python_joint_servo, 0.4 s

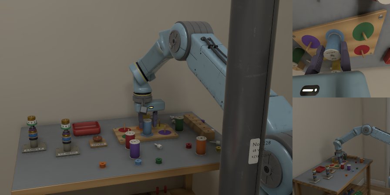R joints -8 59 2 63 -21 68 -8, 717 100 851, 1 -1 -100, 1 100 -1, 39. Torso joints 495. Base. Camera -416 413 1297, 92 -27 -28, -28 -96 0
arm.servo_j([-0.134, 1.033, 0.041, 1.096, -0.374, 1.185, -0.138])
arm.gripper.move(0.039)
torso.move(0.495)
base.move(0.000, 0.000, 0.000)

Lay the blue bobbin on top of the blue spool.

arm.servo_j([-0.135, 1.019, 0.041, 1.096, -0.376, 1.198, -0.141])
